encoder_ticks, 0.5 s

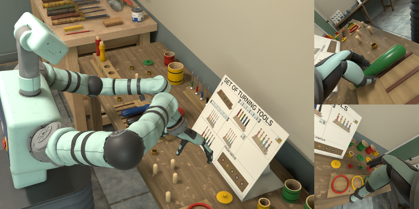R joints 133 89 -120 126 -134 92 -106, 463 -324 265, 0 0 -100, 78 -63 0, 81, tips 13 -10 103, 18 89 104, 3 90 105. L joints 57 25 -32 61 114 -102 -26, 532 89 23, -19 0 -98, 1 100 0, 19, tips 13 -22 104, 20 -54 105, 5 -52 105. Torso joints 235. Base. Camera -27 -1152 1146, 33 74 -58, 91 -41 0
3565,3057,680,3485,524,3099,837,81,13,-10,103,18,89,104,3,90,105,2698,2336,1680,2748,3345,882,1749,19,13,-22,104,20,-54,105,5,-52,105,235,0,0,2048

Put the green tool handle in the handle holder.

3566,3057,680,3486,524,3100,838,81,13,-10,103,18,89,104,3,90,105,2699,2373,1684,2823,3363,870,1797,4,14,-38,100,19,-45,102,5,-45,101,235,0,0,2048
